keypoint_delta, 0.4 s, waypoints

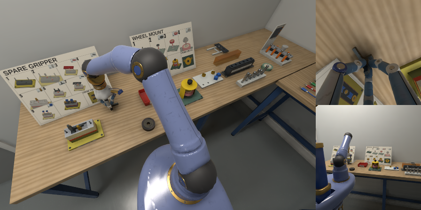R -271 623 456, 1 100 0, -58 0 -81, 8, tips 0 -14 146, 8 5 146, -11 7 146. Base. Head -14 54. Camera 666, 0 81 59, 100 0 0

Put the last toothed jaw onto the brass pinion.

R499495499496500493505500507t500508496i492495495m509493495 B500500500
